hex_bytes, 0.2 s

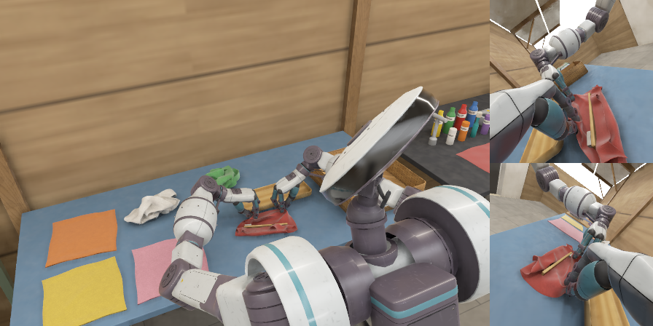R 112 1059 1274, -18 98 -8, -92 -20 -34, 0, tips 20 50 154, 31 64 155, 6 62 154. L -12 1055 1234, 32 94 14, -89 35 -29, 0, tips 20 -49 153, 35 -61 154, 3 -61 154. Base. Camera 1898, -2 55 84, 100 4 0

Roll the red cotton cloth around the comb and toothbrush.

7F77477D782A7FC7FFFFA8008008008008008008008008007F07488467848047CBFFF800800800800800800800800800800800800
